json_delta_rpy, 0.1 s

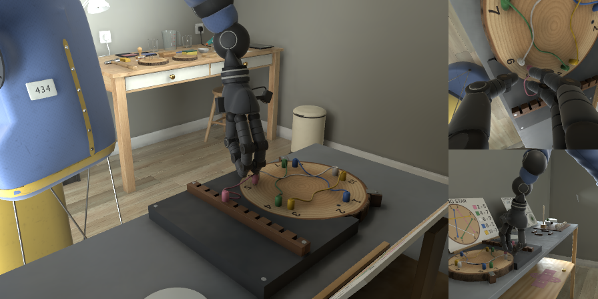R 639 46 41, 20 -15 -97, 76 -60 24, 18, tips 0 -21 177, 15 19 177, -15 19 178. Camera 958 -666 397, -43 82 -38, 89 46 -1

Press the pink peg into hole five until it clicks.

{"arm": {"position": {"x": 0.2, "y": 0.2, "z": -1.7}}}
